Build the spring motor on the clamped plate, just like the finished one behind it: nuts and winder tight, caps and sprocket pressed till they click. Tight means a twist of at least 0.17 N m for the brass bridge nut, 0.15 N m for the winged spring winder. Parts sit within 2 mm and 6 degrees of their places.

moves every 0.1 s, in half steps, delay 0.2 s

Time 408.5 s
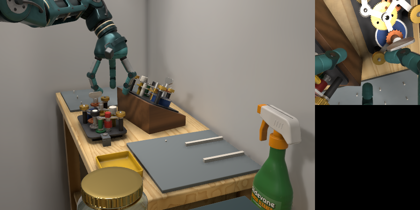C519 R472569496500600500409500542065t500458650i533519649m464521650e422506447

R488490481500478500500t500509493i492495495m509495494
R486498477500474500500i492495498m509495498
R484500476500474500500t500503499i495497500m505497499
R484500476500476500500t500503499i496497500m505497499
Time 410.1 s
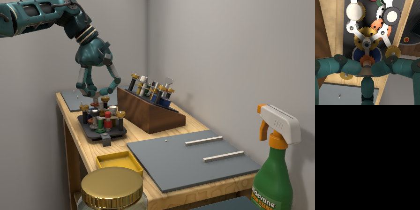C519 R462572485500600500400500497016t500481635i514508634m488507629e411510427

hold
Rt500505500i495497500m498501508
Rt500505500i495497500
Rt500505500
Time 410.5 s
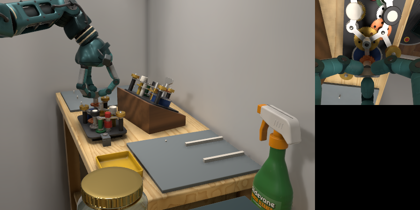C519 R462572485500600501400500497012t500485637i512507637m489507629e411510427

Rt500505500
Rt500505500i500500499
Rt500505500
Rt500505499
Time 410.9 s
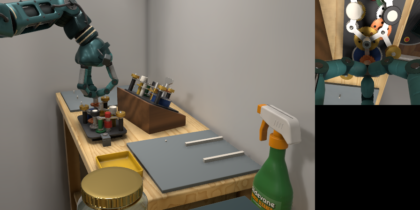C519 R462572485500600501400500497006t500490637i509505638m489507629e411510427

Rt500502498
Rt500501498
Rt500508494i492495494m501499503
Rt500515489i484491486m509495498
Rt500521482i478487477m516491491
Rt500519483i479488478
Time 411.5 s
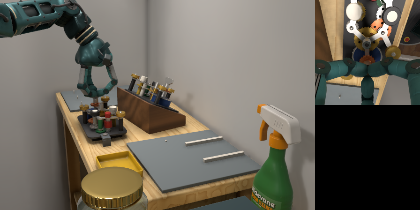C519 R462572485500600501400500497003t500492637i508504635m488507629e411510427

Rt500518484i480488479m514492494
Rt500518485i479488478m510494498
R497506498500506500500t500518485i478487478m505497503
R497506498500520500500
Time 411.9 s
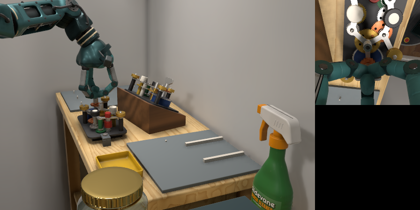C519 R463573484500600500400500497000t500496635i507504635m500500621e411510427

R497506498499532502500t500519484i477487477m504497502
R497508498497536501500t500520483i477487476m505497501
R497508498497538501500
R497508498499538502500i476486475
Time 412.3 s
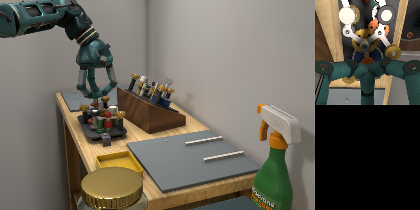C519 R462572484500600501401500512000t500496637i506504637m501500622e411510429

R498508496499538502500t500520482
R497508498499538502500
R497508498497538501500t500521482i476486474m504497501
R497508498497538501500t500518482
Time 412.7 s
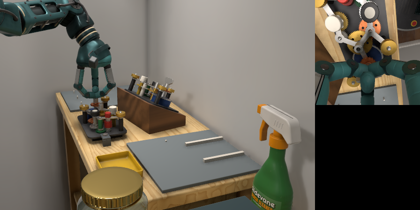C519 R462572484500600501407500537000t500496637i506504637m502499622e413509432

R497508501499538502500
R497508501500538500500
R497508501500538500500i475486474
R497508501497538501500
